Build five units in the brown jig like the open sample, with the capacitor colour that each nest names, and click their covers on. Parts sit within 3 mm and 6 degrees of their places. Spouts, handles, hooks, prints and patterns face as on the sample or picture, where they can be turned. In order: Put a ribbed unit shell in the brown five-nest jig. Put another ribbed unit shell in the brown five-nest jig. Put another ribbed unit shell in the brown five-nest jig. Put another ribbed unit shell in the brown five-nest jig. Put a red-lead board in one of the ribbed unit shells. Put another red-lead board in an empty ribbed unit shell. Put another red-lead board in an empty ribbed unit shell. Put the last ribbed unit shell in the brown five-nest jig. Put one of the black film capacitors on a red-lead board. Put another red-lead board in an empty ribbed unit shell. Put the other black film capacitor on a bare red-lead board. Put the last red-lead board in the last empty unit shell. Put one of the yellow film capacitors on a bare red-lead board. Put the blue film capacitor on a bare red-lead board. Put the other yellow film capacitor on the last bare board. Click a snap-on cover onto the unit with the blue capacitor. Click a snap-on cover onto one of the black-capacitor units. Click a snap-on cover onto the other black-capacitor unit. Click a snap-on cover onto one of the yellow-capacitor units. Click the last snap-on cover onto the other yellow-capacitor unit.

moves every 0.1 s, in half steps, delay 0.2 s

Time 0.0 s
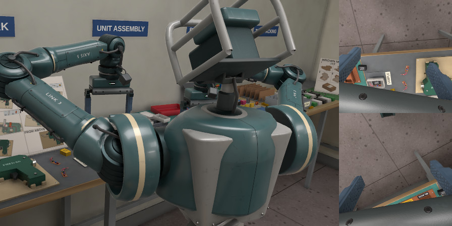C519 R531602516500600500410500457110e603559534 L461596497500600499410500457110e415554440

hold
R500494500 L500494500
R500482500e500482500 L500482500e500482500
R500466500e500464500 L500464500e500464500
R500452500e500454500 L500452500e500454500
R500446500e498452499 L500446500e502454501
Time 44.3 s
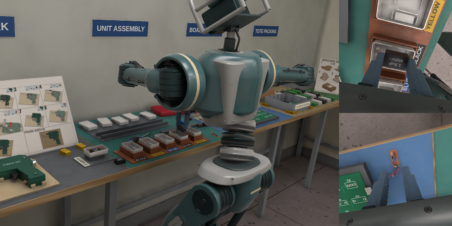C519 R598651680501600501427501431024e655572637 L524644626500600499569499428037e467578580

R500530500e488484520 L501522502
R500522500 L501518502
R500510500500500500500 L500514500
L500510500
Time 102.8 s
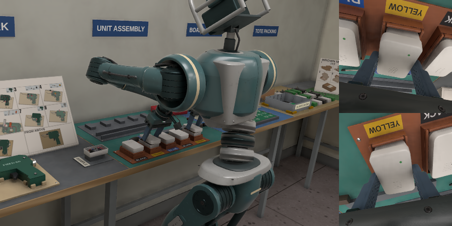C519 R538648642477596512428491431053e615572667 L490648595466591523428491431053e443571557

R490502500 L492502499
R493502501503500495500 L493502501505500496500
R494502499508500491500 L496502501508500491500
R497502500510500490500 L497502500510500490500
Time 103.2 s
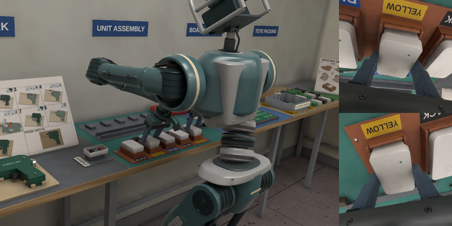C519 R537649642477597513428492431053e614573668 L489649595466591523428491431053e442572557

R497502500508500494500 L497504500508500494500
R500504500 L500506500
R500506500 L500506500502500499500
Re498494501
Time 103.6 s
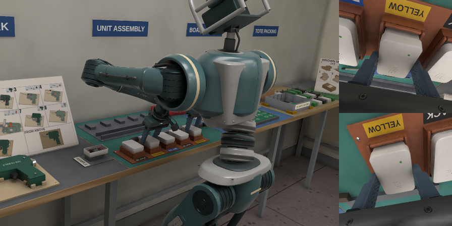C519 R537650642483597519427501431053e607574669 L489650595472592529428500431053e440573552

hold
hold
hold
R498506501 L500508503
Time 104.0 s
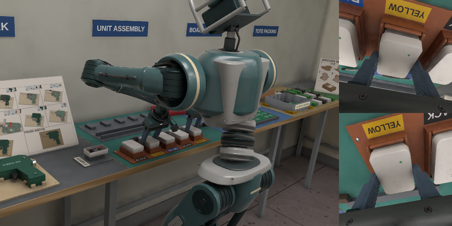C519 R537650642483597519427501431053e607573669 L489651595473592529428500431053e439573551

R498514501 L500514503
R498518501 L498518501
R498524501 L497524502
R500528503 L495526504
R497528502 L495528504
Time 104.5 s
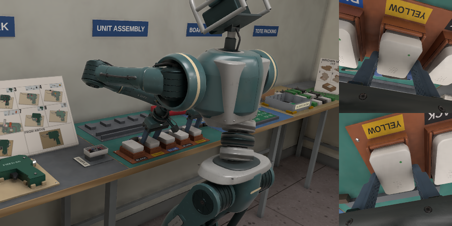C519 R537651642483597519427501431054e607573669 L489651595472591530428500431054e440574552

R497526502
R497522502 L495524504
R498510501 L498510501
R500496500 L500496500
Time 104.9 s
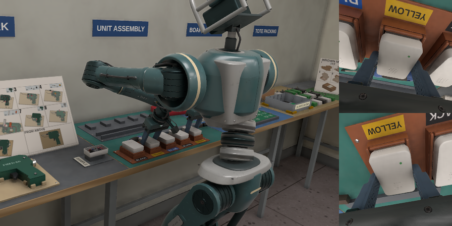C519 R537652642483597520428501431054e606574669 L489652595472591530428500431054e440574552

R500488500 L502488499
R500482500 L503482500
hold
R503496500
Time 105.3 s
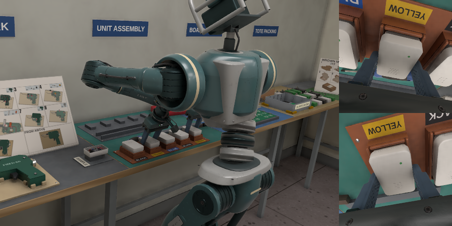C519 R537650642483597518428501431053e607573669 L489650595473592529428500431053e440573552

L500500500
hold
hold
R500508500 L500506500
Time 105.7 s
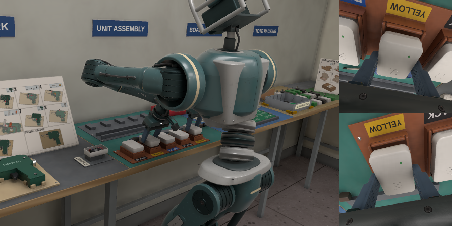C519 R537649642483597519428501431053e608573669 L489649595472592529428500431053e440572552

R500514500502500499500 L500512500501500502500
R500512500 L500514500
R500508500500500500510 L500510500500500500510
R500506500500500500509 L500506500500500500509
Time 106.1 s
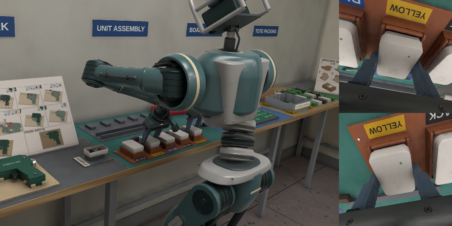C519 R537651642484597519428501431053e607574669 L489651595472591530428500431053e440574552

L500502500
hold
R500496500 L500494500
R500472500 L502472499
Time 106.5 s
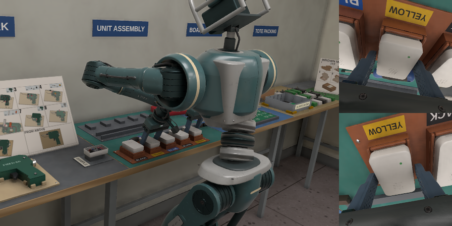C519 R537652642484597519428501431062e607574669 L489652595472591529428500431062e440574552

R500446500 L500448500499500498500
R500436500498500501500 L500438500
R501442502498500501540 L499442498500500500540
R502446506500500500540 L496444498500500500540
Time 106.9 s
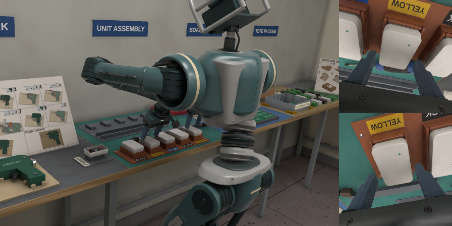C519 R537643642483597519427501431062e609570669 L489643595473592529428500431062e439568551

R503450510499500498540 L489448496500500500540
R506464521499500498533 L477464493498500501536
R511480530 L468482492
R507494522 L476494496
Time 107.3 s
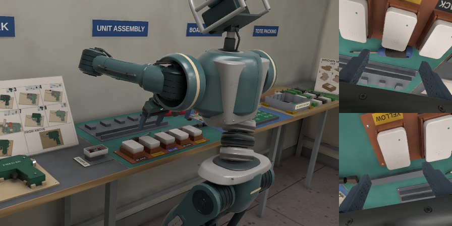C519 R538632645483597518428501431095e613566668 L487633594472592529427500431092e437561547

R502498509
hold
hold
hold
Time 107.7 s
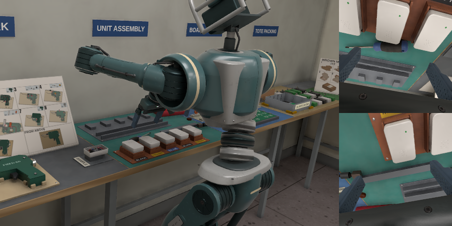C519 R539631647484597518428501431110e616566667 L484632594472592529427499431110e436560544

hold
hold
hold
hold
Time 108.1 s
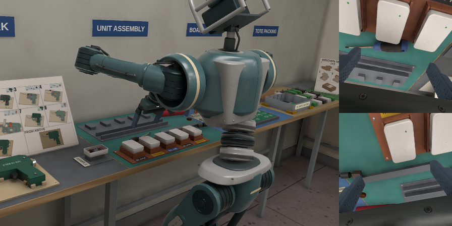C519 R539631647484597518427501431110e616566667 L484632594472592529428499431110e436560544

hold
hold
hold
hold
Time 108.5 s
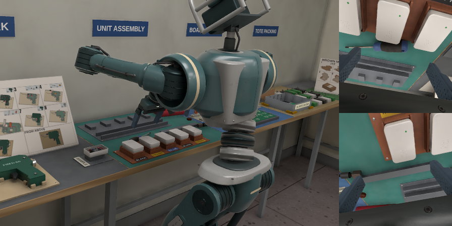C519 R539631647484597518427501431110e616566667 L484632594472592529428499431110e436560544

done
